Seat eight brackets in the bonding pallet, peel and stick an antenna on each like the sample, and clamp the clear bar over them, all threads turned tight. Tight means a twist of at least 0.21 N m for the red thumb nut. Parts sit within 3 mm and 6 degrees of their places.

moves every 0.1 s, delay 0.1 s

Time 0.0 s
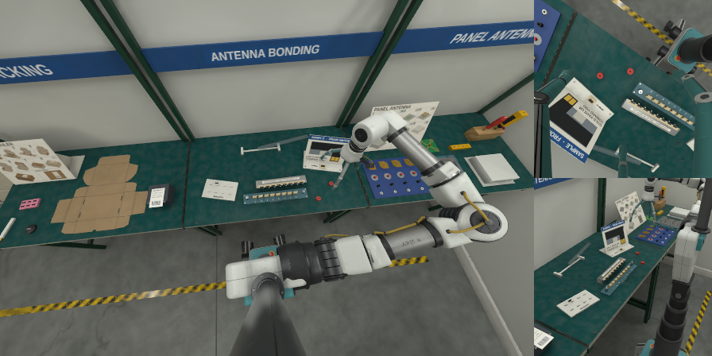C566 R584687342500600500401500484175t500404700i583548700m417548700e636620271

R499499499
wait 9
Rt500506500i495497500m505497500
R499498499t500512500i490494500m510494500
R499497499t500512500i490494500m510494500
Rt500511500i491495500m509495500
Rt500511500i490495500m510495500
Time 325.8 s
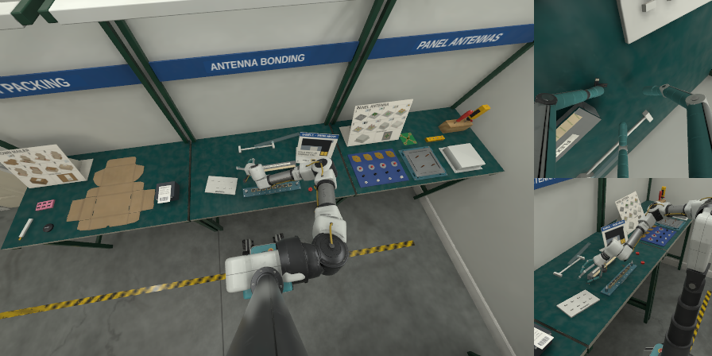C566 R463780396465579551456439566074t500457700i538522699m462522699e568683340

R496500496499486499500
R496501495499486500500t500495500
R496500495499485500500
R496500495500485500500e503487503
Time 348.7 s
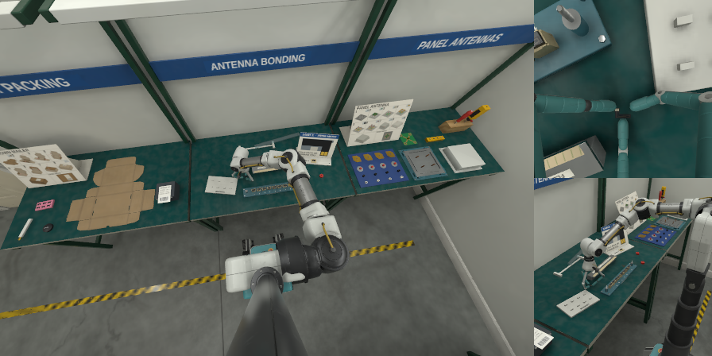C566 R463793380498600493430504571023t500482668i516509668m485509667e529670343

R499502499500501501500
R500502499
R500501499e497500500
Re496500500
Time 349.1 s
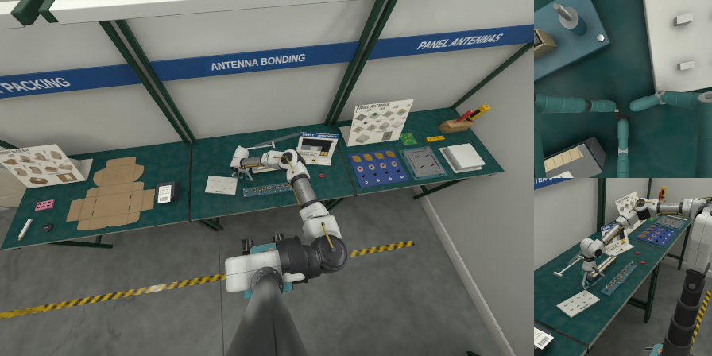C566 R463794380498600493430503572023t500482668i516509668m485509667e529671343

hold
hold
Rm499500501
hold
Rt500499500
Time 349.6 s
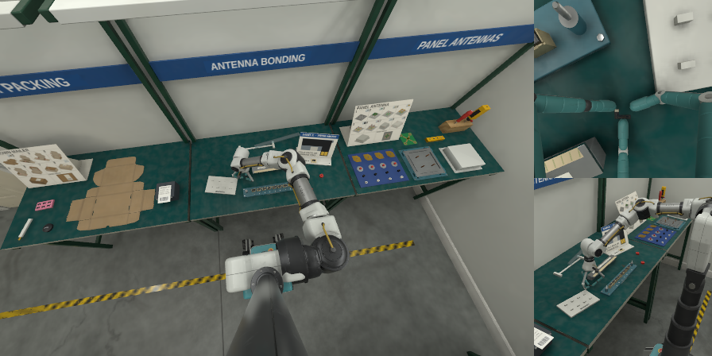C566 R463794380497600493430503572023t500482668i516509668m485509667e529670343

R500500499
R500501499m498500501
hold
R500502499
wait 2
Rt500501501
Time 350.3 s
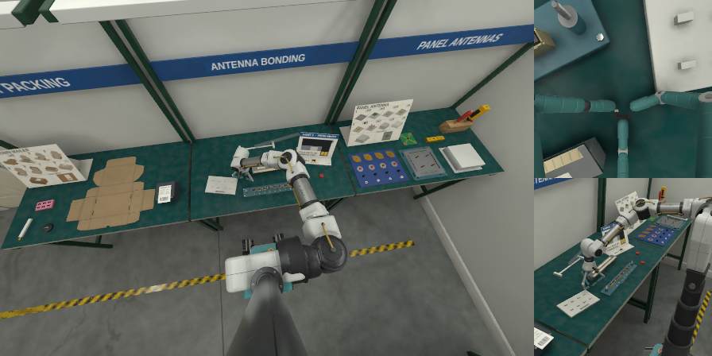C566 R463794381497600493430503572023t500481667i516509668m485509667e529670343

hold
Rt500501500
Rm497501502
hold
R499501499
R499500499t500499501
Rm497501503
hold
R500500498
Rm497502503
hold
hold
R500500499
hold
hold
R500501500m497502502
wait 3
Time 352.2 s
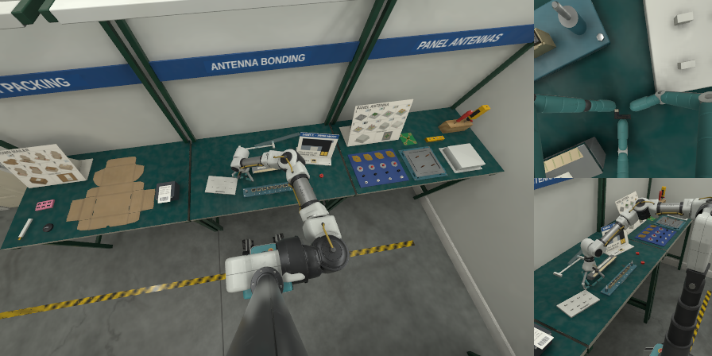C566 R463794381497600494430503572024t500481668i516509668m484509667e529670343

R500500500
hold
hold
R500501500
hold
Rt500500499
Rm497503503
R500500500
hold
Rt500500501
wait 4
R500501500
hold
hold
hold
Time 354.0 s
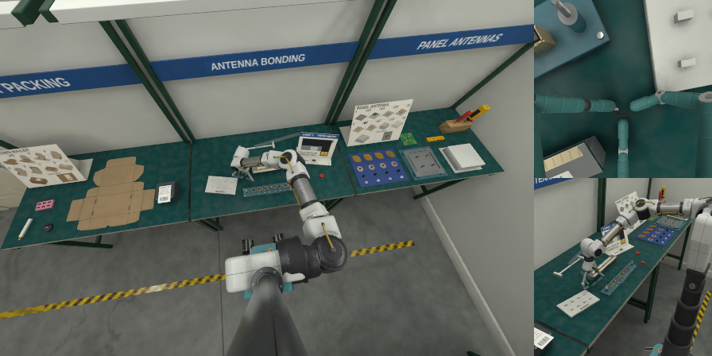C566 R463794381497600494430503572024t500481668i516509668m484509667e529671343

R500495499
R500490499
R500482500
R499475499m500499500
R499469499m502498498
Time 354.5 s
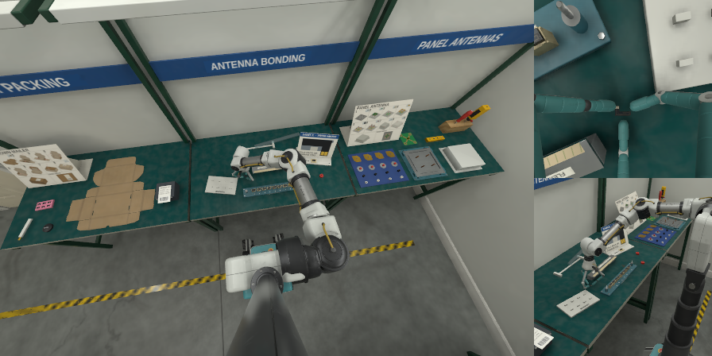C566 R463792381497600493430503572026t500481668i516509668m481512670e530669343

R499467498
R499466499m502499498e505476504
R500468498m501499499
R500476499
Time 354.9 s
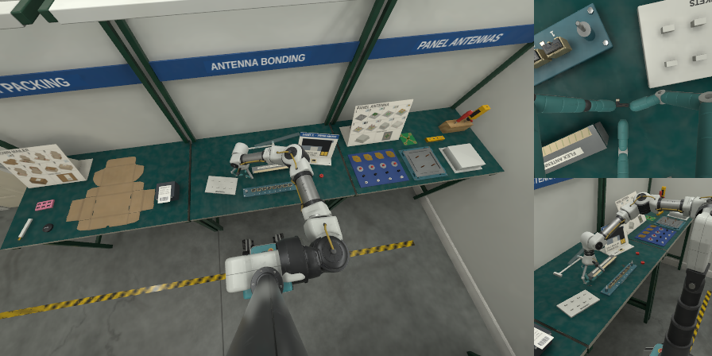C566 R463783381497600493430503572024t500481668i516509668m483510668e533662345

hold
hold
hold
hold
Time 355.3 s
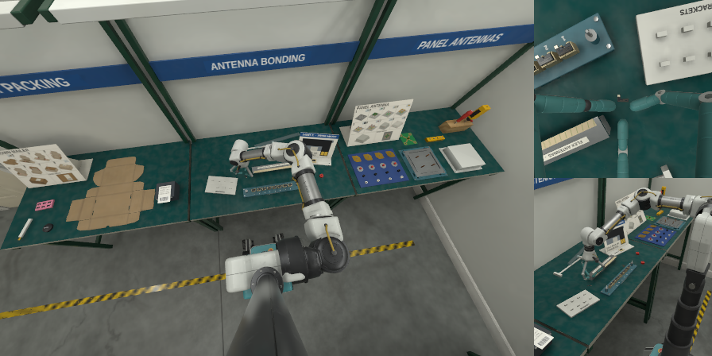C566 R463777381497600493430503572024t500481668i516509668m484509668e534658346

Rt500497500i502502500m498501500
Rt500492500i507504500m493504500
Rt500487505i512507505m489507505
Rt500484520i514508520m486508520
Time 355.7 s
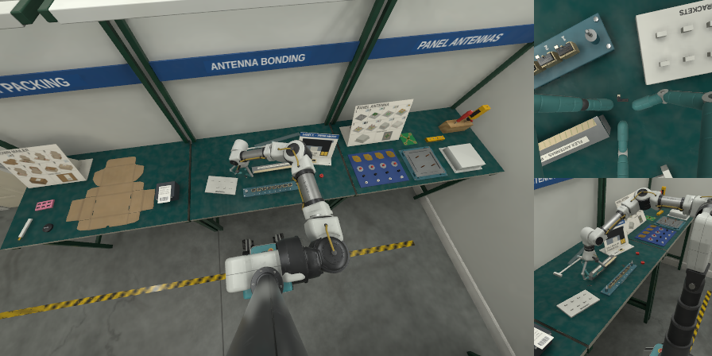C566 R463777381497600493430503572035t500476668i520512668m479512668e534658346

Rt500483530i515508530m486508530
Rt500486523i513507523m487507523
Rt500488510i513507511m487508511
Rt500488502i510506503m490506503
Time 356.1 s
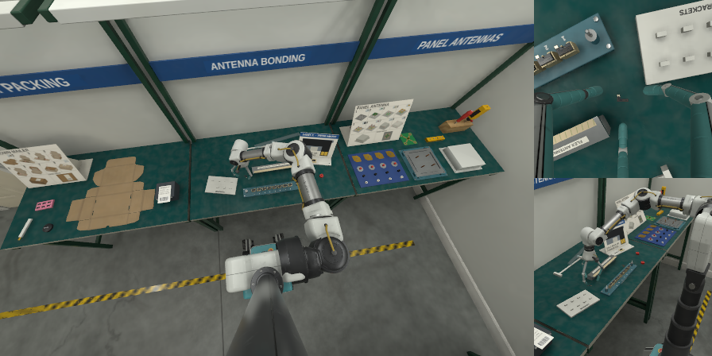C566 R463777381497600493430503572080t500454699i540523698m460523698e534658346

Ri507504500m493504500
hold
hold
hold
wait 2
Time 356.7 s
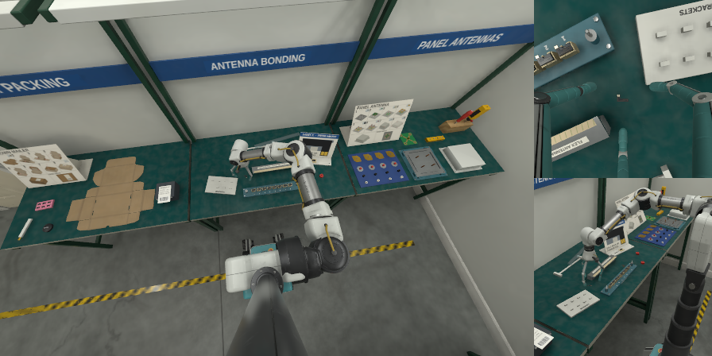C566 R463777381497600493430503572100t500444700i549528699m451528699e534658346

R494498502503490505500
R489498505506479511500
R486498507508471515500
R485498508510467517500
R483498508512466517500e526508501
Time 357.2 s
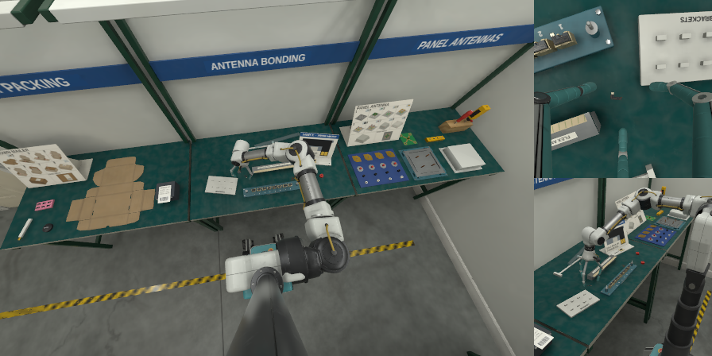C566 R460777383490599497420494560100t500444700i549528699m451528699e538658346

R483499508513467516500e524509500
R485501507513472514500e519511500
R488504506511477511500e514512499
R492507503507485508500e508512499
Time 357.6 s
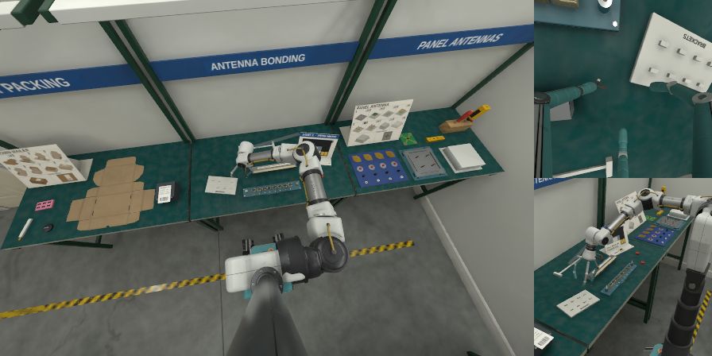C566 R454777386473596502407473526100t500444700i549528699m451528699e544661347

R495509501
R498508500
R499504499
hold
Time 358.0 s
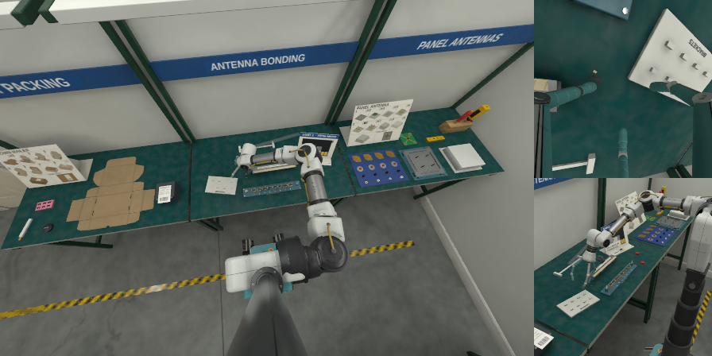C566 R451779387466594504407466512100t500444700i549528699m451528699e546664346

hold
R499501498
R499503499
R499505499
R499504499
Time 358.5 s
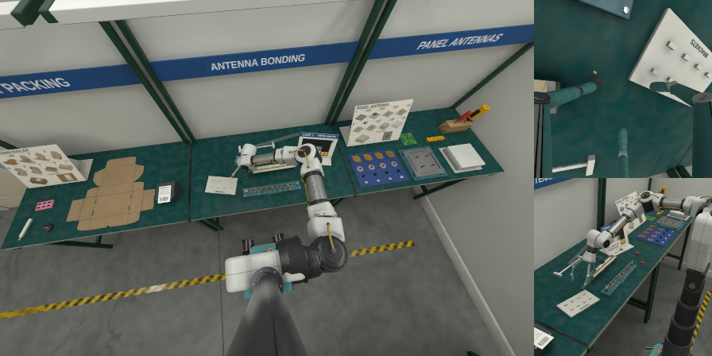C566 R451780387466594504407466512100t500444700i549528699m451528699e546665346

R499503497
R499501495501501500500
R500500493500506500500
R502500493500512500500
